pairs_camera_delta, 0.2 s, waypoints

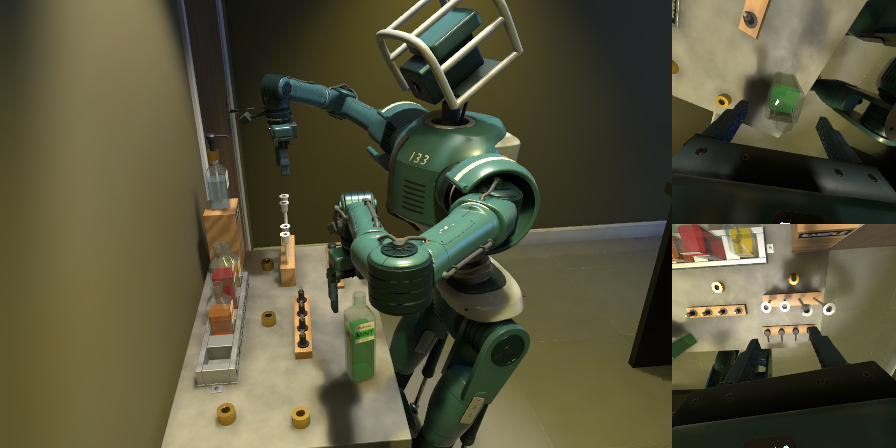R -143 -154 1415, 3 90 44, -25 -42 87, 68. L 48 156 1086, 4 90 44, 95 -17 28, 96. Base. Camera 821, -3 -89 -45

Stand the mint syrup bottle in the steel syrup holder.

R: position x=+0 y=+0 z=+0 | L: position x=+0 y=+3 z=+2 rotation rx=+0.0 ry=+0.0 rz=+0.1 | base forward=+0 left=+0 turn_left=+0.0
